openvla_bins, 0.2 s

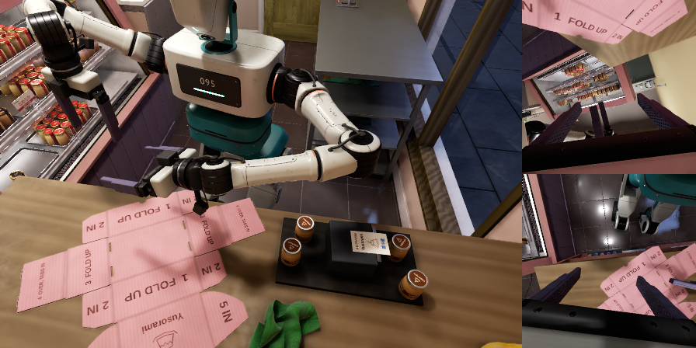R -436 -119 824, -1 69 73, 91 30 -27, 128. L -314 -20 749, -87 -10 47, -44 56 -70, 128. Base. Camera 767, 1 -69 -73

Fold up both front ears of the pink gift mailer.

124 151 128 111 160 161 179 148 150 136 101 154 121 175 128 128 128
